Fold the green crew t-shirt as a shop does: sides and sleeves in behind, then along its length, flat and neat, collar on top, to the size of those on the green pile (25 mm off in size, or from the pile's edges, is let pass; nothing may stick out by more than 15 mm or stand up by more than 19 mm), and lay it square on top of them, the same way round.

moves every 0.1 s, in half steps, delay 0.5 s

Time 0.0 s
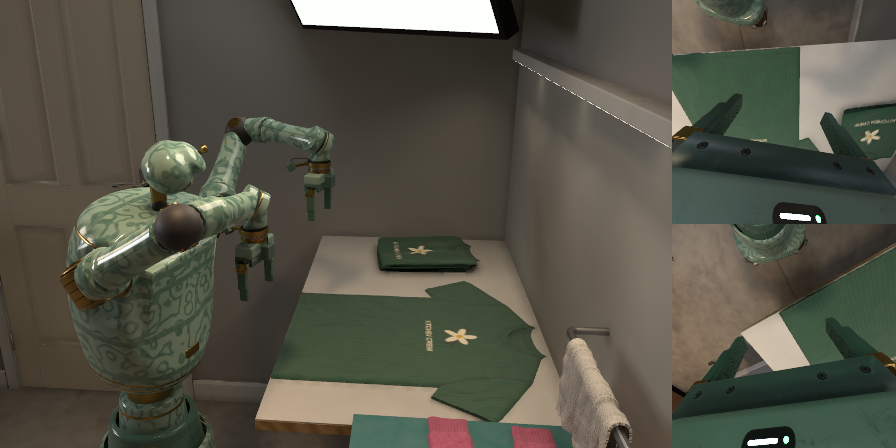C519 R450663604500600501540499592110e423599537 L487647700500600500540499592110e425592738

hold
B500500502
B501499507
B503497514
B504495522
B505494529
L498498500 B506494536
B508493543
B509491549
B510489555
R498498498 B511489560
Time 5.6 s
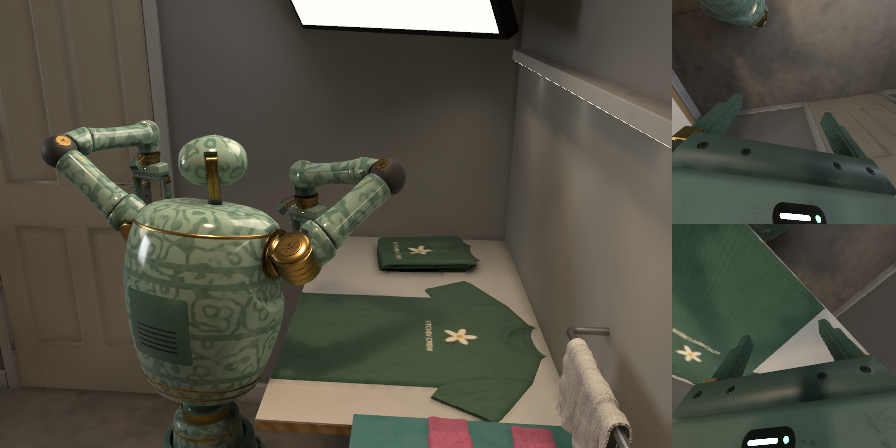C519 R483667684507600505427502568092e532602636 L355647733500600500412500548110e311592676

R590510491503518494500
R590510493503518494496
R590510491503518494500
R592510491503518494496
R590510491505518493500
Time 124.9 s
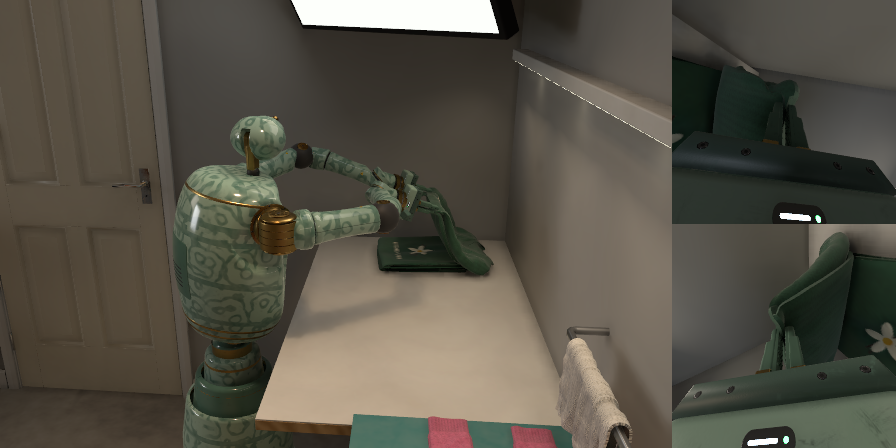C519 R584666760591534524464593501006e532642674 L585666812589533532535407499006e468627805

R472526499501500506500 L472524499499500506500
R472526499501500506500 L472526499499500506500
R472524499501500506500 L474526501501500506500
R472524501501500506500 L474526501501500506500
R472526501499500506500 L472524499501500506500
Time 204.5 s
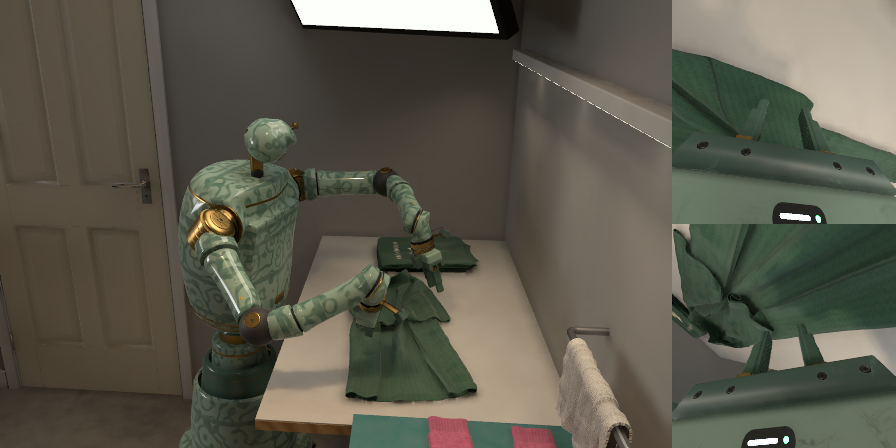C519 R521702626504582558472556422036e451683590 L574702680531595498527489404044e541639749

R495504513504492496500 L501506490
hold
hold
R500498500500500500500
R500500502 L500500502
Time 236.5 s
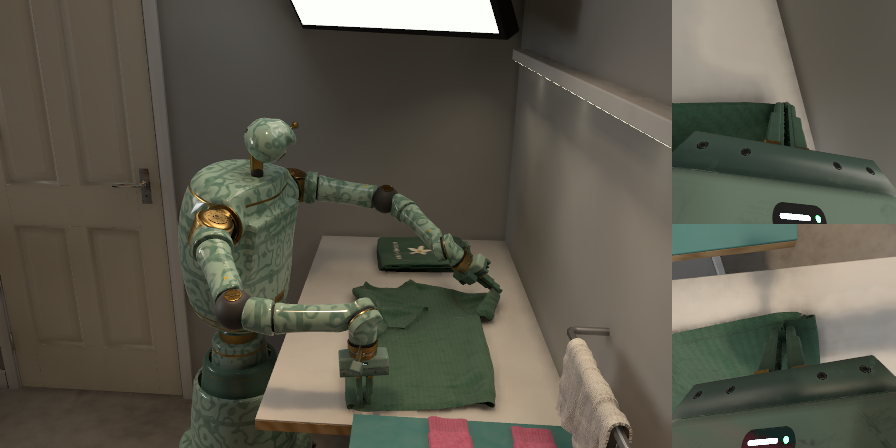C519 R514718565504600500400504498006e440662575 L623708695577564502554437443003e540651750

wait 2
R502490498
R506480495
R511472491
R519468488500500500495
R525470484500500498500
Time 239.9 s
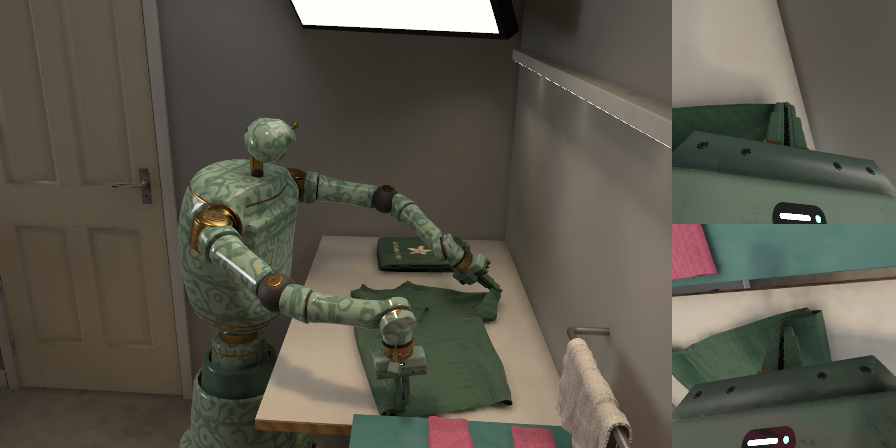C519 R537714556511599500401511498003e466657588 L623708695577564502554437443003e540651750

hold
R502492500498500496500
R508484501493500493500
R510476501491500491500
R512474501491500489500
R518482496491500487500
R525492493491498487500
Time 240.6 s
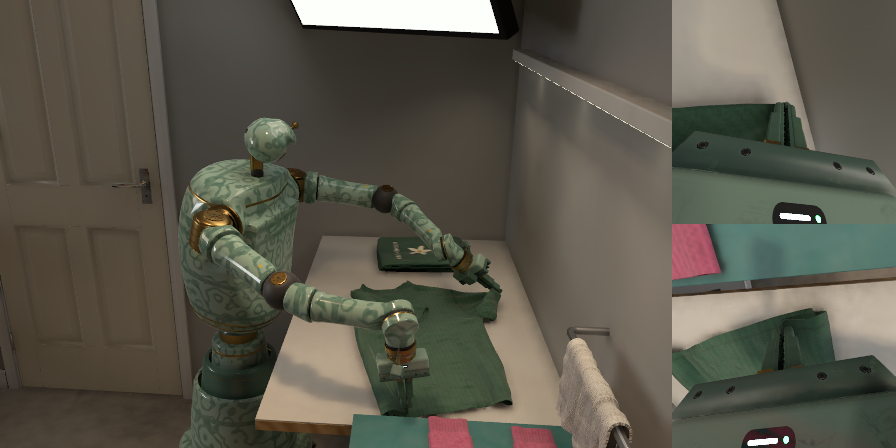C519 R538715556512599500401512498003e466657589 L623708695577564502554437443003e540651750

R529498493491498487500
R528502495491500489500
R514514499493500493500
R500522502
R484520504500500502500
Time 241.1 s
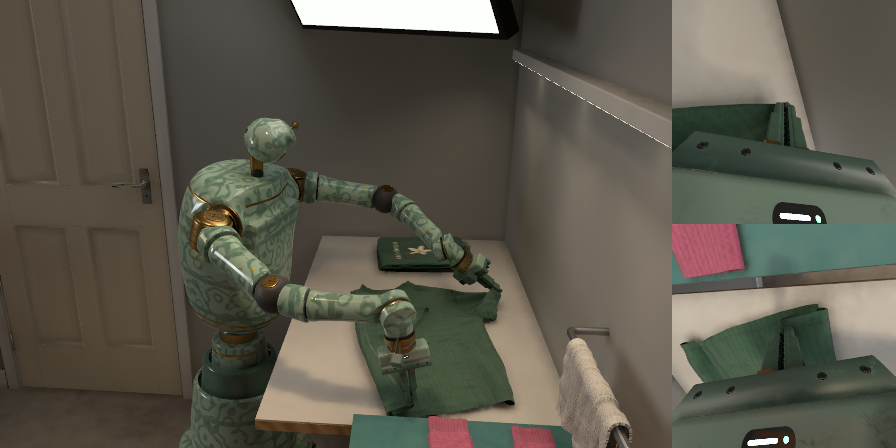C519 R542710556521597492402521496003e462658586 L623708695577564502554437443003e540651750

R474514505505500508500
R470508503505500512500
R470506503505502512500
R474504505505502510500
R480504504505500508500
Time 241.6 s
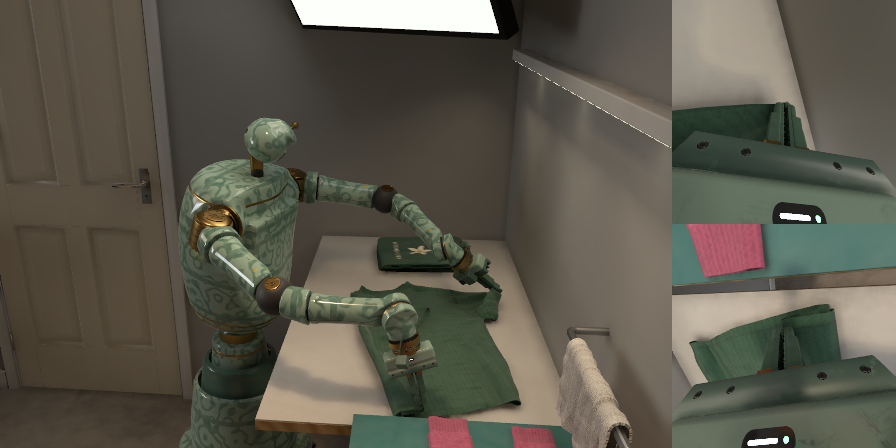C519 R546713555527595487404527495003e462660586 L623708695577564502554437443003e540651750

hold
hold
hold
R506498501500502500516
R514498501500502500536
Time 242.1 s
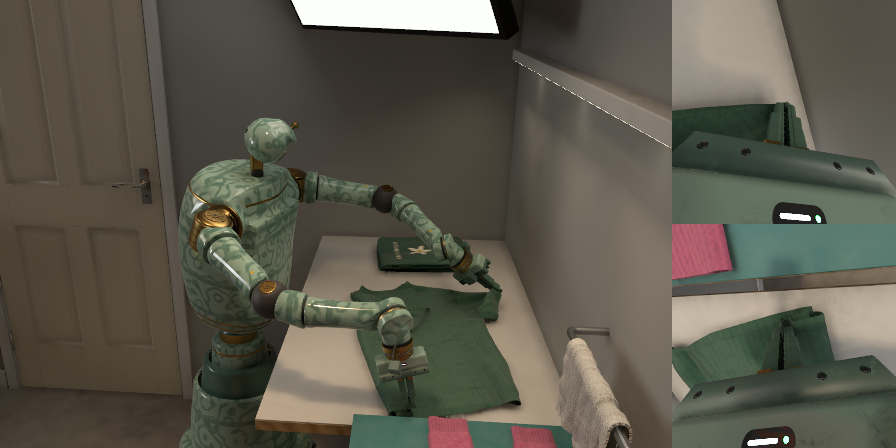C519 R539715556520598491402519496003e460661585 L623708695577564502554437443003e540651750

R520498502498500496500
R522496500495498492521
R522496500493498491500
R522494500491498489500
R516488500493498489500
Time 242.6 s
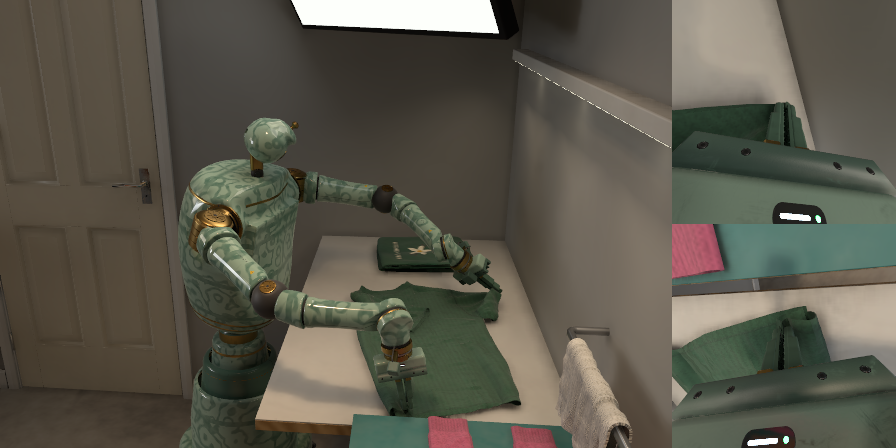C519 R539716556518598492402517497023e462660586 L623708695577564502554437443003e540651750

R508476501495500490496
R510456501493498487500
R520438504486496481494e478484476
R538430516484496477500
R549432529484494475500
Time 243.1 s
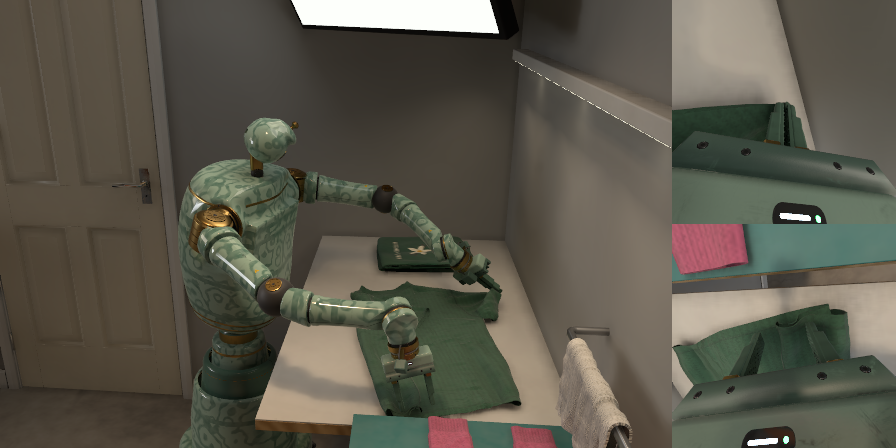C519 R545715556525596487403524494059e462661587 L623708695577564502554437443003e540651750

R536456523490496483500
R513484509
hold
hold
hold
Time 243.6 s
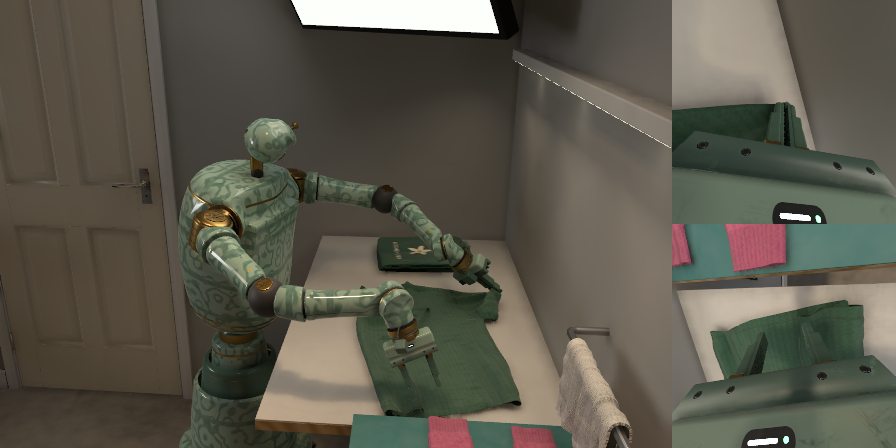C519 R552701558540589478408538489049e459658583 L623708695577564502554437443003e540651750

hold
hold
B500499501
R496498502 B500498502
R494498503 L500498500 B501497502
R492500505500502500500 L500498500500502500500 B501495503
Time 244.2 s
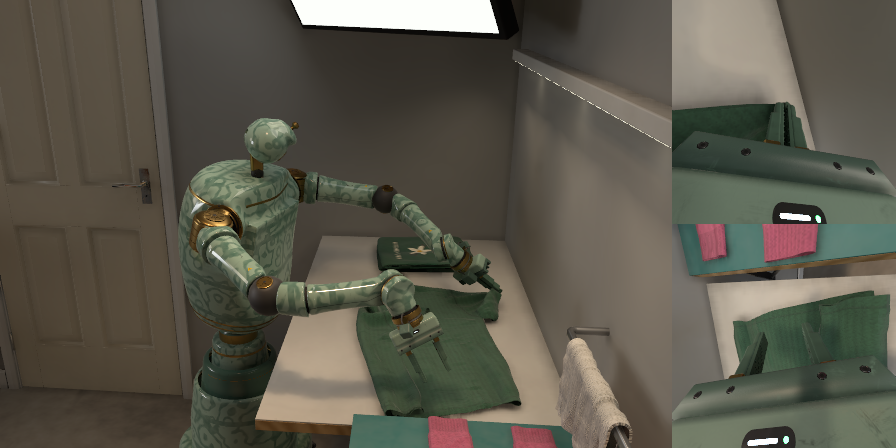C519 R555698560544586476410542487049e459658583 L623708695577564502554437443003e540651750

R494500505 B501494504
R492498505 L500498500500502500500 B502493505
R491496507500502500500 L502498502 B502492505
R491498509 L502500502498502500500 B502491506
R489500507500504500500 L500498500500504500500 B502490507
R487498507 L502496502500504500500 B502489508
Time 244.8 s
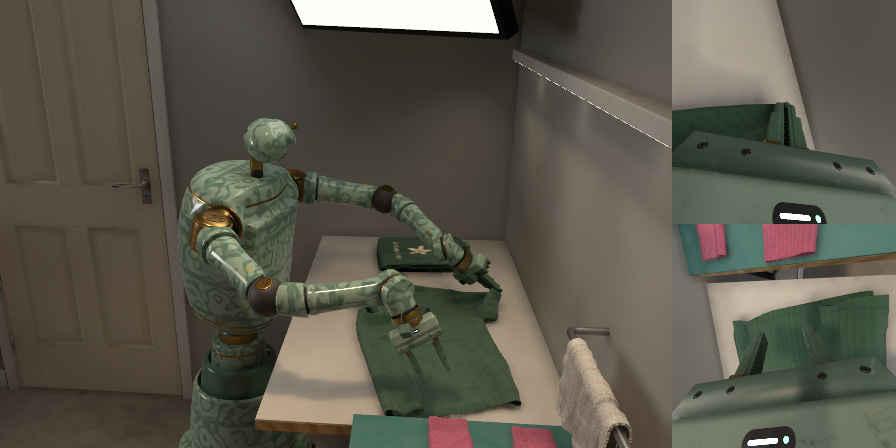C519 R555698561544586476410542486049e459658581 L623708695577564502554438443003e540651750

R487500507500504500500 B502488508
R487500509 L502500500500504500500 B503487508
R485498512500504500500 L502500500 B503487509
R485498510 L502500502500504500500 B503486510
R483498512500504500500 L502498502498504500500 B503485510
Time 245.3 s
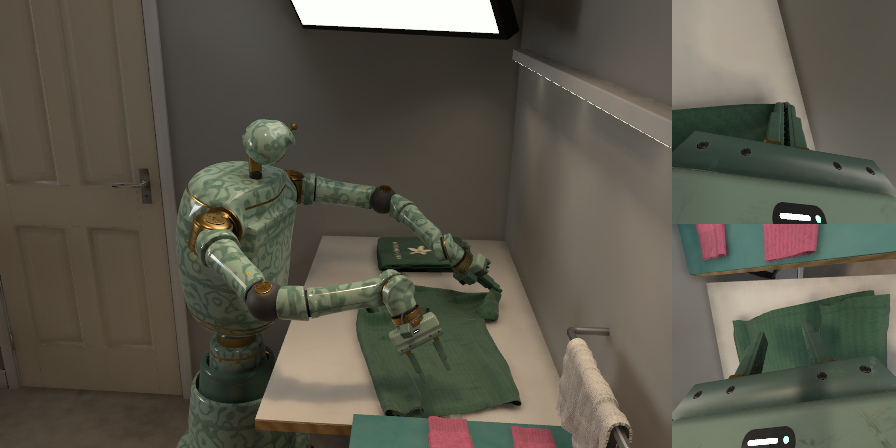C519 R555698561544586476410542487049e458658575 L623708695577564501554438443003e538651748

R483498512500504500500 L502496502500504500500 B504485511
R483500510500504500500 L504498500500504500500 B504485511
R483500512500504500500 L504500502500504500500 B503484511
R483498512500504500500 L502500502500504498500 B503483511
R481498512500504500500 L502496502500504498500 B504483511
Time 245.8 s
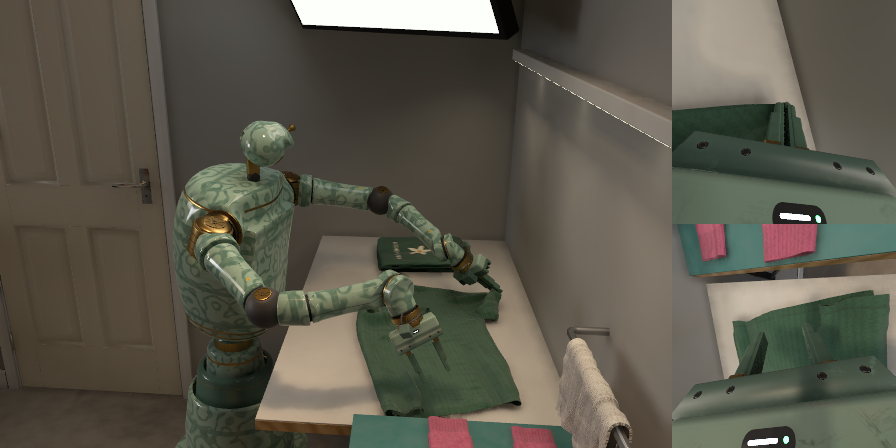C519 R555697561544586476410542486049e459659567 L623708696576565501554438443003e535651746

R481500512500506500500 L504498502500504500500 B504483512
R483500514 L504500502500504500500 B504483512
R481498514500504500500 L502498502498506500500 B504483512
R481498512500504500500 L502498502 B503483511
R481500512500506502500 L504498502500504500500 B503483511
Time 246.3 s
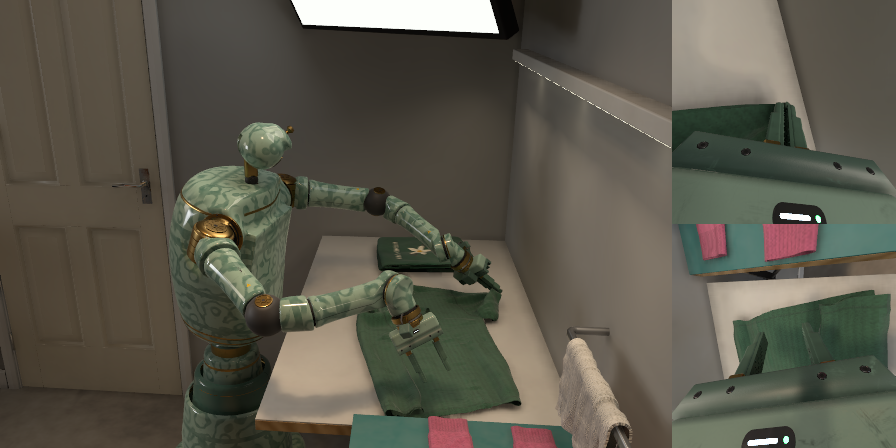C519 R555697560545586476411543486049e460659559 L623708695577564502554437444003e532651743

R483498512 L504498500500504500500 B504483511
R483498512500504500500 L504498502500504500500 B504484511
R483500512500504500500 L502500500500504500500 B503484511
R483498512500504500500 L502498502500504500500 B503485511
R483498510500504500500 L502498502500504500500 B503485510
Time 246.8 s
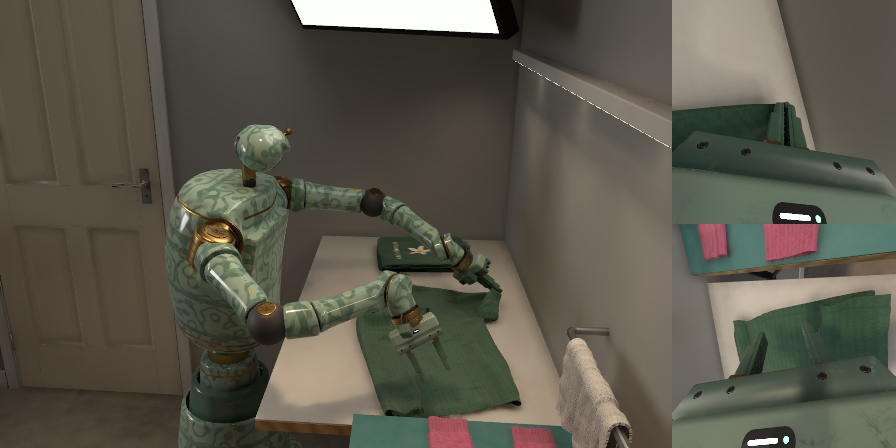C519 R555698560545586476410542486049e462659550 L623708695576564501554437444003e529651739

R485500510500504500500 L502500502500504500500 B503486509
R487500511500504500500 L502500500500504500500 B503487509
R487498509 L502496502500504500500 B503488509
R487498509500502500500 L502498502 B503488508
R489498507500504500500 L502498502500504498500 B502489507
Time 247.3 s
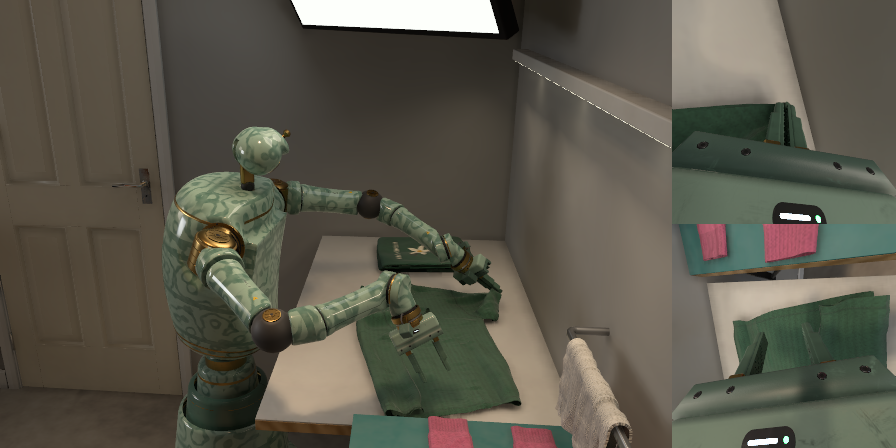C519 R555697560544586476410542486049e465659544 L623708695577564502554437444003e526651736

R489498507 B502490507
R491498509500502500500 L500498502500502500500 B502491506
R491498507 B502492506
R492500505500502500500 L502498500500502500500 B501493505
R492498503 B501494504
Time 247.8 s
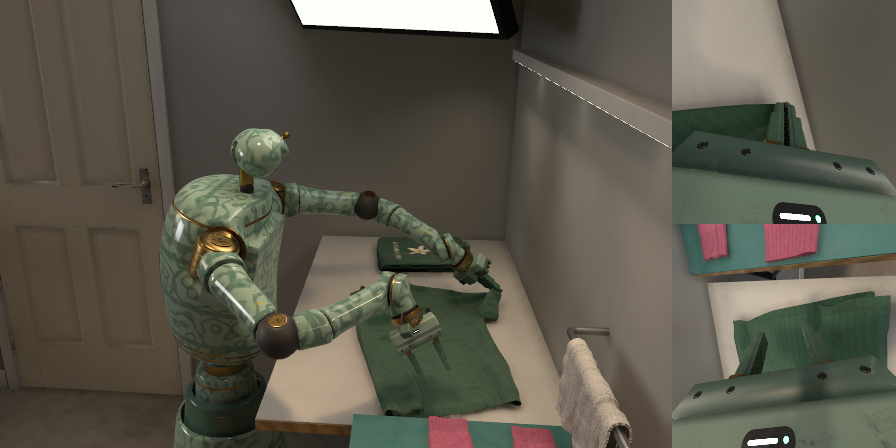C519 R555698560545586476410542486049e469659537 L623708695576564502554437444003e524651733

R494498503500502500500 L500498502 B501496503
R496498502 B501497502
hold
B500499501
hold
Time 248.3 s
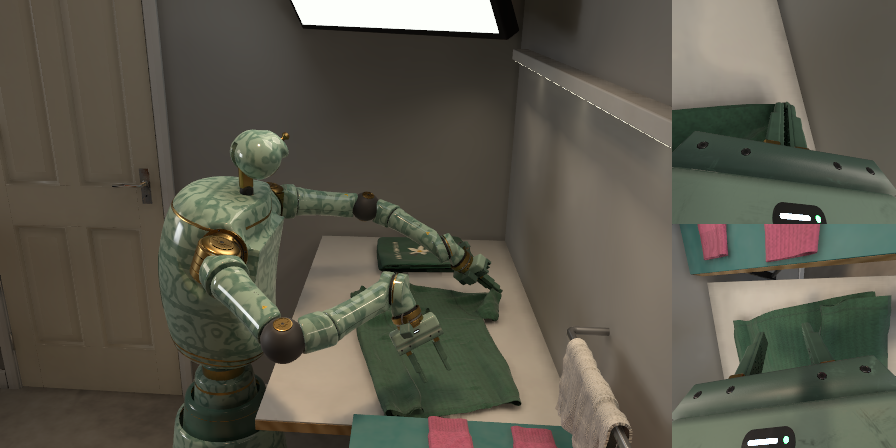C519 R555698560545586476411542486049e471659534 L623708695577564502554438443003e523651731

hold
R498500500
hold
hold
R508498501496492500500
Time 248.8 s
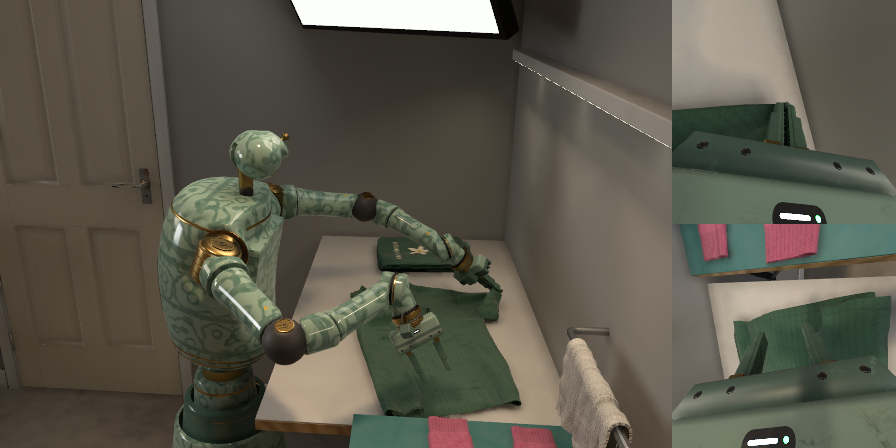C519 R555698560544586476410542486049e472659533 L623708695577564502554437444003e522652730

R520500504494482501500
R533500507492474501500
R539500506488470503500
R541500506486468503500
R541500508488468501500
R539500508488468501500
R539500508488466501500
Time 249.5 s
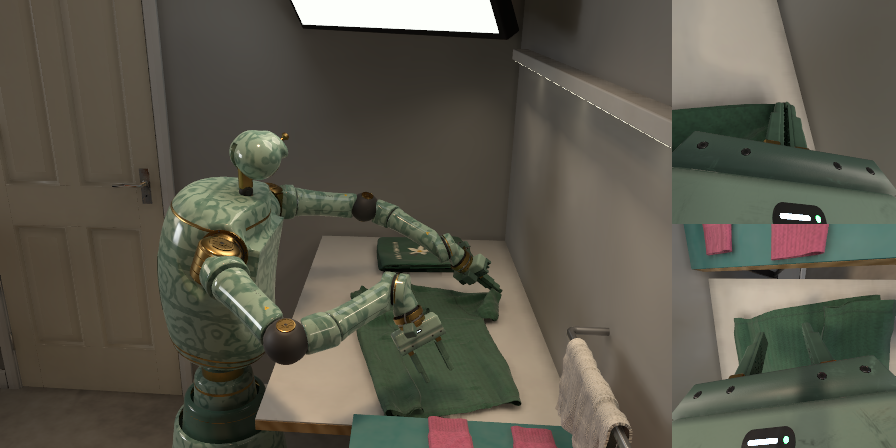C519 R557698561546586477411541479049e473659533 L623708696577564502554437444003e522651731

R541500508488466501500
R541500506488468501497
R541500506488468501497
R539500506488468501500
R539502506486466499500
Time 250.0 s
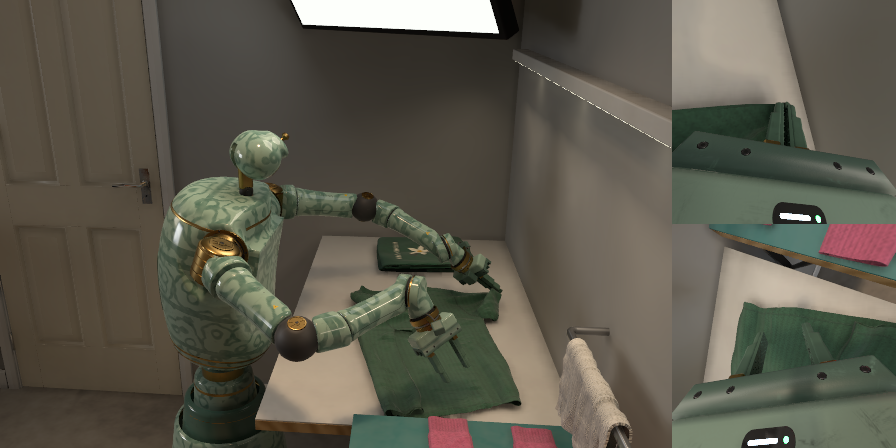C519 R568698563549585481421535451049e478660538 L623708696577564502554437444003e522651731

R537508506486466497500
R535514507486468497500
R533516507486470497500
R533516507485468495500
R533516505485468495500
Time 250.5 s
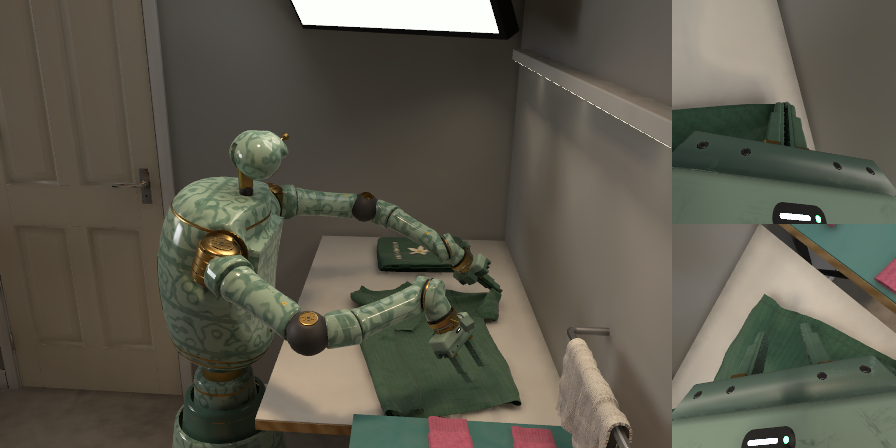C519 R580699565553584488441526423046e485660545 L623708696577564502554437444003e522651731

R531516505485468495500
R533516505485468495500
R533516505485468495500
R531514505485470495500
R525512506488474497500
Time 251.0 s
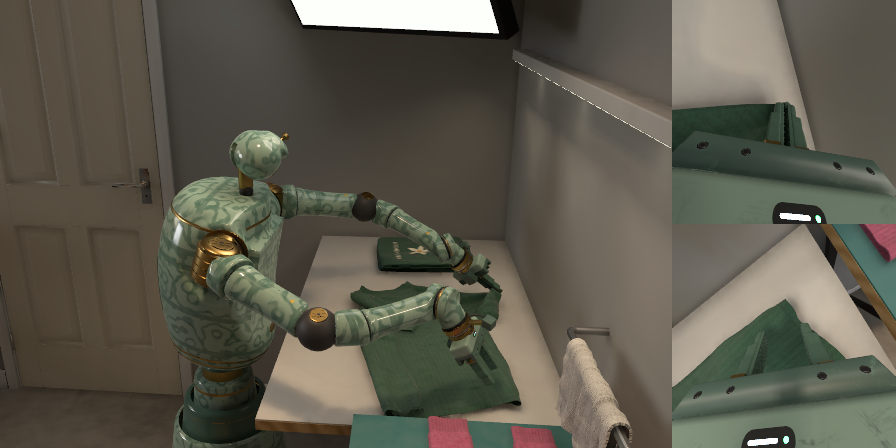C519 R590703566558582494467516407046e489662551 L623708696577564502554437444003e522651731

R519508504490482499500
R510504501494490499500
hold
hold
hold
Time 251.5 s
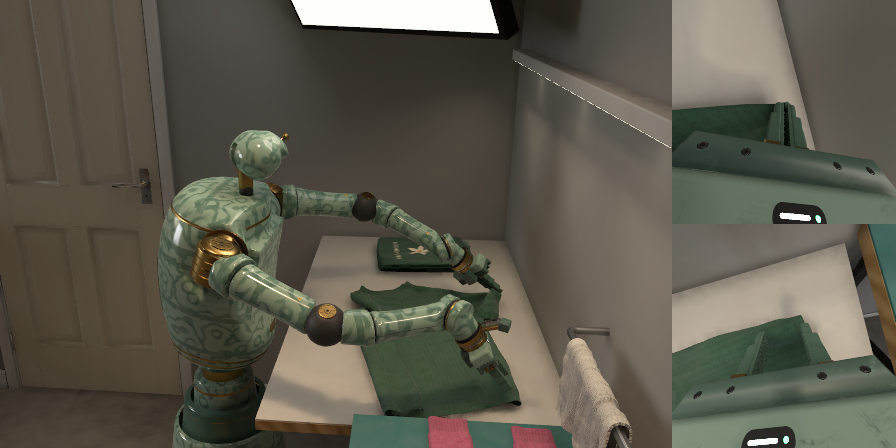C519 R599708567561579500495503400046e494662558 L623708696577564502554437444003e522651731

R502504502
R506510503
R510514503
R512516503
R510518503
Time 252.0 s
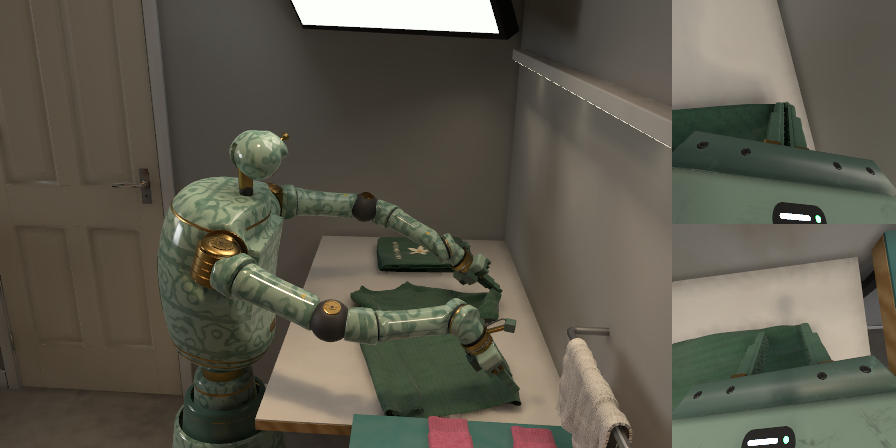C519 R601709568562579501502500400046e495662560 L623708696577564502554437444003e522651731

R506520501
R502518500
R500512500500500500497
R500506500500500500496
hold
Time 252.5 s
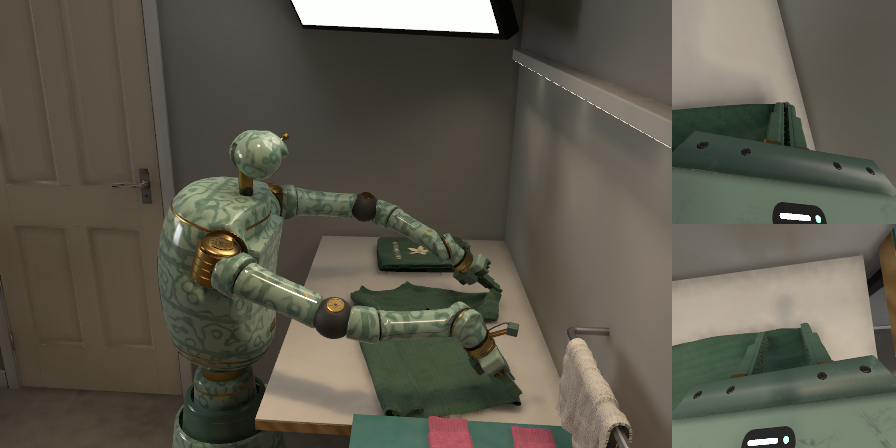C519 R603712568561579501502500400046e497662566 L623708696577564502554437444003e522651731

R498498500500500500503
hold
hold
hold
R500506500
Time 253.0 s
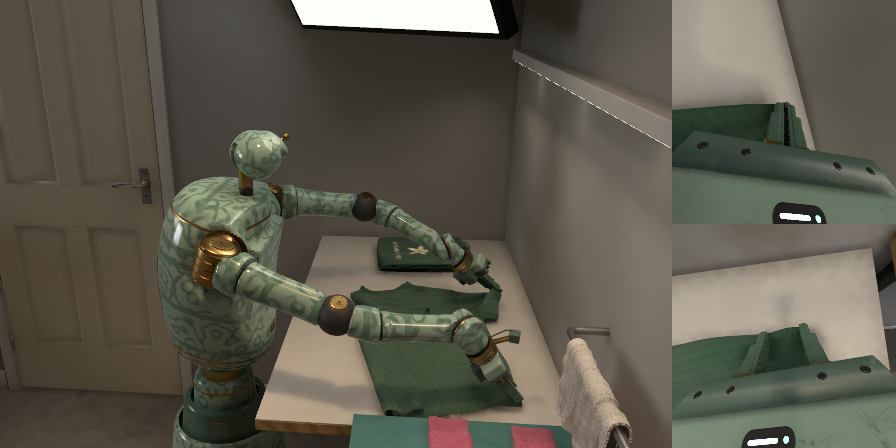C519 R604716568561579501502500400042e498663569 L623708696577564502554437444003e522651731

R500514500
R498512500
hold
hold
R498508500500500500494
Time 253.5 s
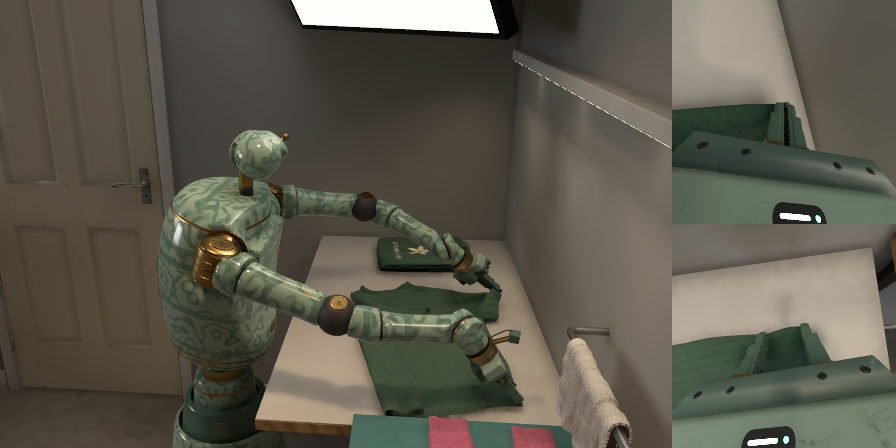C519 R604716568561579501502500400045e498663569 L623708696577564502554437444003e522651731

R498508502500500500490
R498508502498500502500
R498508500498500502493
R498508502
R498508500498500502495
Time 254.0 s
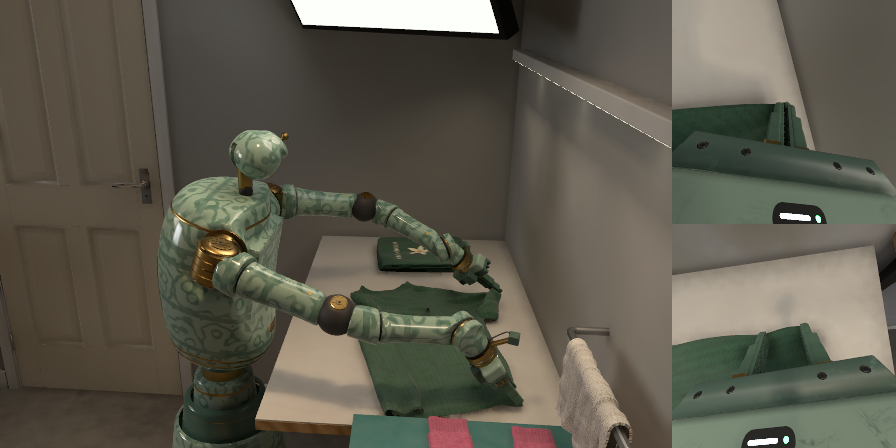C519 R604717568562578502502501400045e498664569 L623708696577564502554437444003e522652730

R498508500
R498508500498500502494
hold
R498508500500500500493
hold
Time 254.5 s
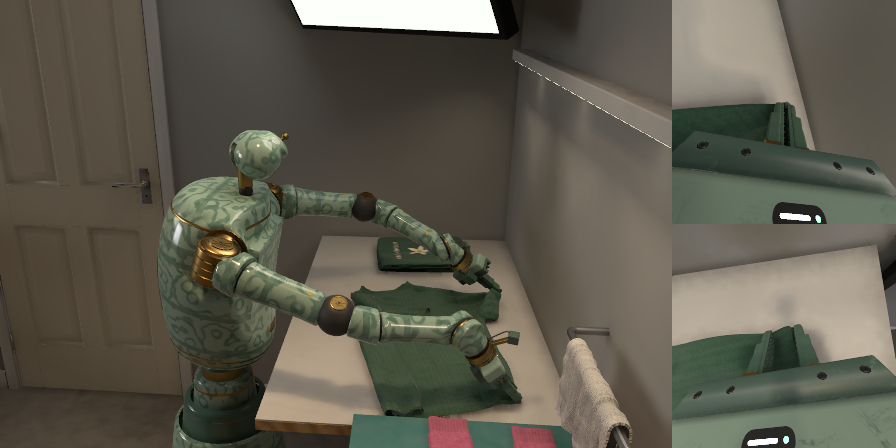C519 R604717569562578502502501400024e498664570 L623708696577564502554437444003e522652730

R498508500498500502493
R496508502498500502493
R496508504500500502495
R498508502500500502495
hold
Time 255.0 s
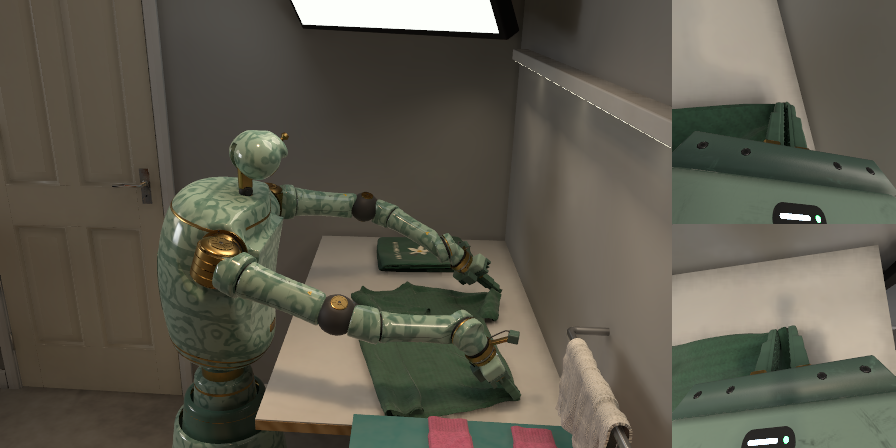C519 R604717570562578502502500400014e498664569 L623708696577564502554437444003e522652730

hold
hold
hold
R506496495500506496500 L507496491
R515486490499510488500 L514492483500502500500
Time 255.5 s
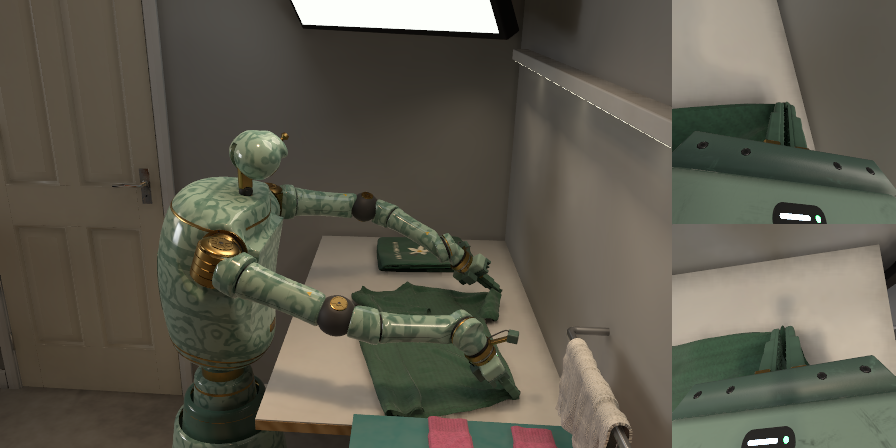C519 R604717570562578501502500400007e498664570 L623708696577564502554437444003e522652730

R524478482502514480500 L514484475
R524474478504516478500 L505474471498500500500
R512470483502512484500 L487462475496498502500
R499470490501506492500 L470456483494494505500
R491468493502502498500 L459452488493492507500
R487466495 L453450491493494507500
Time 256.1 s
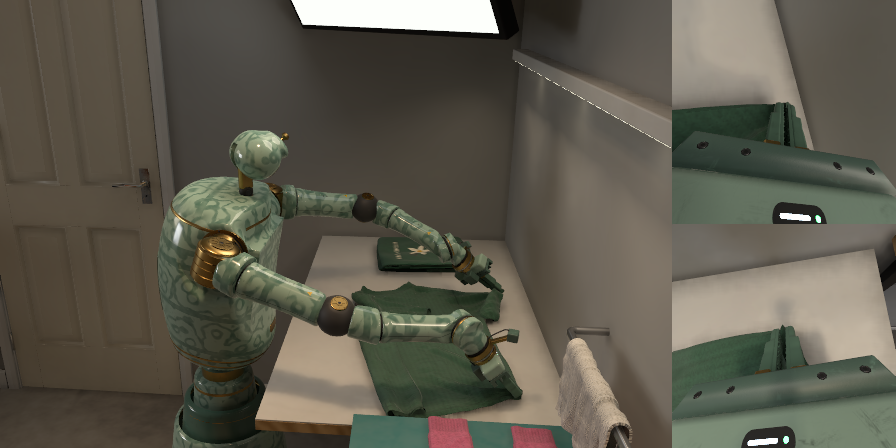C519 R606715569566575498497500400007e498664569 L625707693577564502554438443003e523651727

R485466495502500502500 L453450493491494509500
R485468495 L453452493491492509500
R482472498 L449456491491490509500e492464525
R476480498e482492464 L443464492491490511500e492464523
R470486497 L439468496491488513500
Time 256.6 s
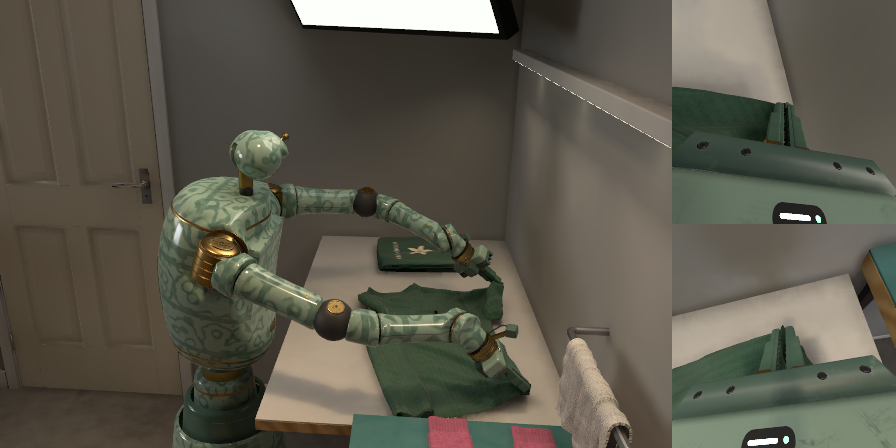C519 R608708565573568495490503401007e495663562 L619696688574567502558437448003e523644732

R468488497502498502500 L437470496491488513500
R468488497 L435472494491488513500
R468488497 L437472494491488511500
R468488499 L437472494489488511500
R470488499500498500500 L435474494489488513500
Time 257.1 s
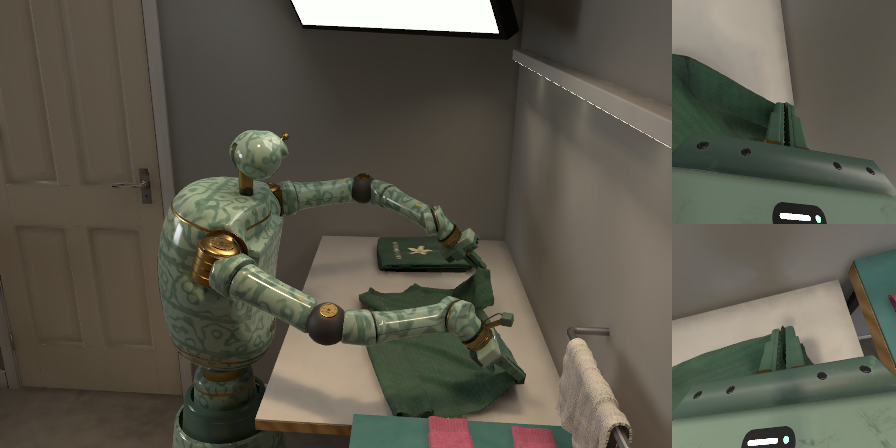C519 R603701564572569495490504401007e491661553 L606685685569573501566438458003e520636739

R470492499 L435482496491486515500
R468498499500496500500 L433492495491486515500
R468506499 L433502495491486515500
R468508499502496500500 L431510497491486515500
R468510501 L431514497491484515500e493482507
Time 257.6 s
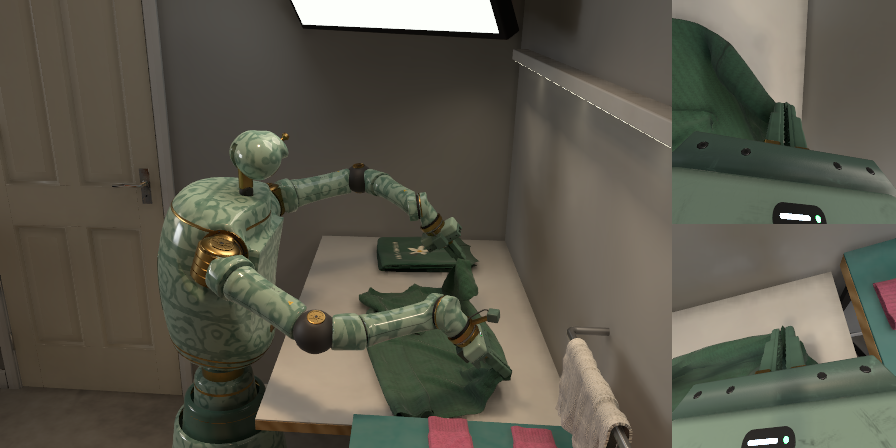C519 R595698564572569497491505400007e485661545 L589677684561579501576442471003e517629744

R466510499500496500500 L431514497491484515500
R466510499 L431512497491484515500
R468510499500496502500 L431514497492484517500
R472514501498496502500 L435524496492484517500
R476516500498496500500 L441534496492482517500
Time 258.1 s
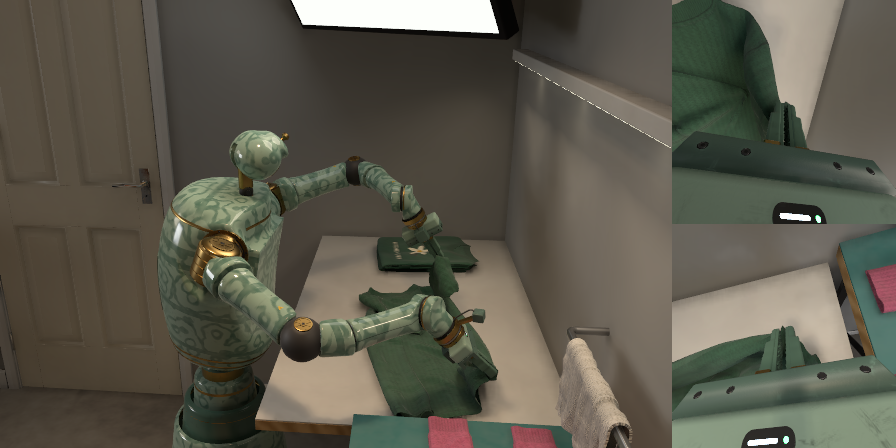C519 R586699564572569499494505400007e478663539 L572677682551586501585450485003e515625747

R478516502496496500500 L443538498494482517500
R478518502496494500500 L445540497494482517500
R478518502496494500500 L445540495494482517500
R480518502496496500500 L447542495494480519500
R480518502 L451546497494482519500
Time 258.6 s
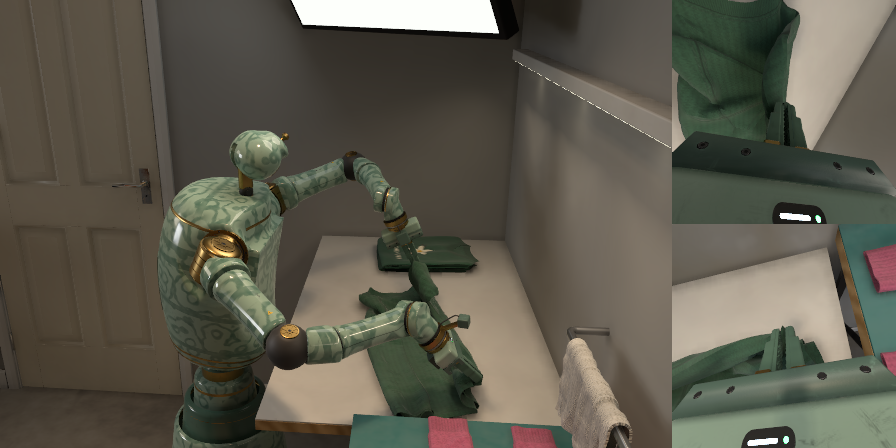C519 R578702564572570501497504400007e472664534 L555682681539592501592461501003e514623749

R482518504 L458550498496486519500
R488516503 L468544499497488514500
R490512501 L478532498497490510500
L488516499
R498500500
